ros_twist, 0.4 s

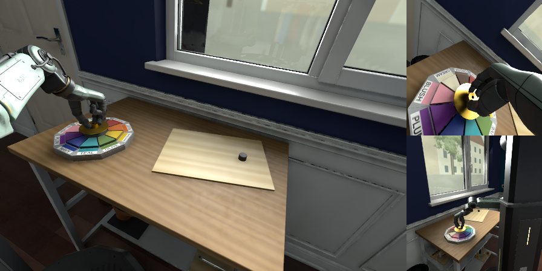R 169 365 75, 2 1 -100, 69 72 2, 18, tips 20 38 148, 31 75 150, 8 75 150, -14 52 67. Camera 295 -327 440, 37 76 -54, 92 -37 10

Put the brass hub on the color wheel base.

twist: {linear: {x: 0.002, y: 0.000, z: -0.021}, angular: {x: 0.00, y: 0.00, z: 0.00}}
gripper: {position: 0.003}
thumb: {thumb_x: 0.000, thumb_y: 0.000, thumb_z: 0.000}
index: {index_x: 0.000, index_y: 0.000, index_z: 0.000}
middle: {middle_x: 0.000, middle_y: 0.000, middle_z: 0.000}
ring: {ring_x: 0.000, ring_y: 0.000, ring_z: 0.000}
